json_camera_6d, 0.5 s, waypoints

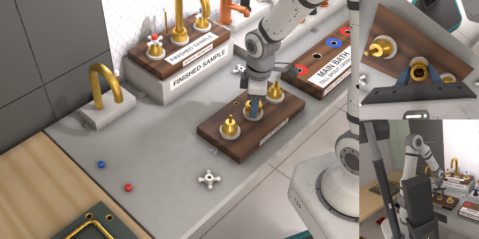R 211 -36 1199, 3 70 71, -15 71 -69, 46. Base. Camera 894, -3 -70 -71
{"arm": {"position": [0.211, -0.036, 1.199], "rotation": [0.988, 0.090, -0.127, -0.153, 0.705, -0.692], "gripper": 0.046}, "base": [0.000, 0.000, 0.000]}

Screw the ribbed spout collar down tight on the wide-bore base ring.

{"arm": {"position": [0.211, -0.036, 1.200], "rotation": [0.243, 0.682, -0.689, -0.970, 0.196, -0.147], "gripper": 0.036}, "base": [0.000, 0.000, 0.000]}
